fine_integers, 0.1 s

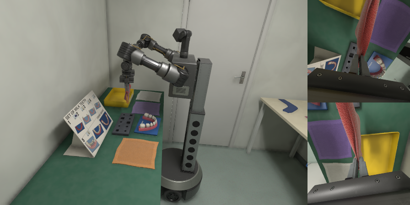R 517 -92 1030, 0 0 -100, 98 22 0, 6. L 478 92 1030, 0 0 -100, -98 -21 0, 5. Base. Camera 90 1445 1588, 11 -90 -43, -99 -14 6
51713,-9157,103024,-19655,-24476,-34,601,47838,9219,103013,24401,-19732,10,533,0,0,0

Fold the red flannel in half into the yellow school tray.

51758,-9167,103009,-19726,-24440,-13,431,47794,9378,102975,24353,-19808,-8,0,-4,1,-745
